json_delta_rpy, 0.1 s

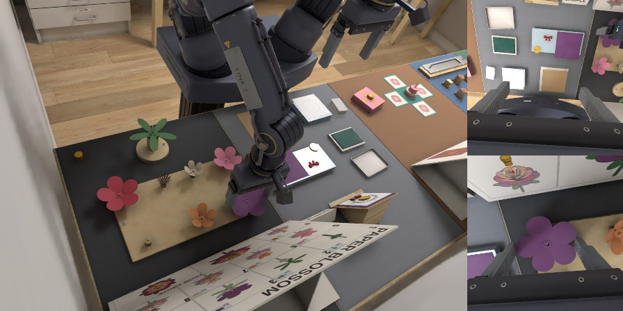R 487 -238 42, 0 0 -100, -7 -100 0, 92. L 378 -5 308, 0 0 -100, 0 -100 0, 110. Base. Camera 753 -570 677, -47 43 -77, 47 86 20

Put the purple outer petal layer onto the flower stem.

{"right": {"position": {"x": -1.1, "y": -0.7, "z": 11.1}, "grip": 0.82}}
